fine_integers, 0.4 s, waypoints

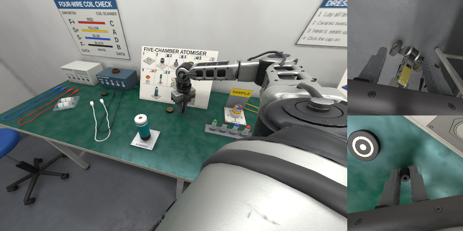R 404 -418 27, 0 -1 -100, -23 -97 1, 17. L 331 333 211, -1 0 -100, 43 -91 0, 57. Base. Head -44 44. Camera 99 -57 438, 52 -50 -70, -70 -72 0
40432,-41821,2709,31144,-3700,-15,1657,33123,33275,21104,-30660,-6843,99,5744,0,0,0,-7695,7692

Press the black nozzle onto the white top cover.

40378,-41780,10372,31219,-3795,-34,0,33080,33298,21124,-30587,-6969,33,5744,-1,2,-2,-7672,7688
